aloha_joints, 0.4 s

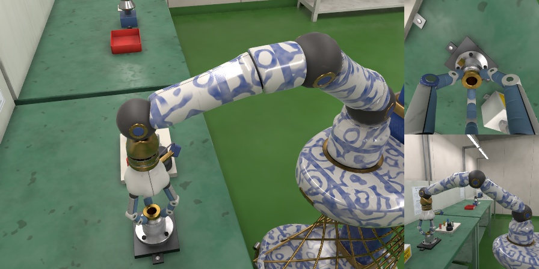R joints -18 48 -32 68 25 71 -103, 635 3 932, 0 0 -100, 1 100 0, 35, tips 0 -25 146, 22 13 146, -23 13 146. Torso joints 497. Camera 728 509 1559, -30 -71 -63, -92 40 -1
[-0.306, 0.839, -0.558, 1.181, 0.432, 1.234, -1.802, 0.25, 0.000, -0.025, 0.146, 0.022, 0.013, 0.146, -0.023, 0.013, 0.146, 0.497]

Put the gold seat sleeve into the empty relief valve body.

[-0.314, 0.821, -0.603, 1.170, 0.450, 1.277, -1.812, 0.30, 0.000, -0.030, 0.146, 0.026, 0.015, 0.146, -0.026, 0.015, 0.146, 0.497]
